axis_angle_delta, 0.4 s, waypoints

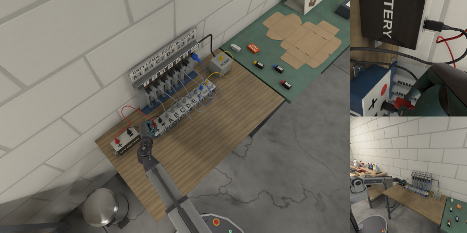R 822 -66 880, 29 -81 -51, 94 33 0, 0, tips 16 38 121, 16 61 122, 7 32 70, -8 28 65, -17 31 57. Base. Camera 362 40 1949, 38 -20 -90, -50 -87 -2

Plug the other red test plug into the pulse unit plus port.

position: 1.4 0.2 -0.2; rotation: 0.19 -0.56 0.80 0.6; thumb: 0.0 0.9 -0.4; index: 0.1 -0.8 -0.2; middle: 0.0 0.0 0.0; ring: 0.0 0.0 -0.1; little: 0.1 0.0 0.0
base: 0.0 0.0 0.0
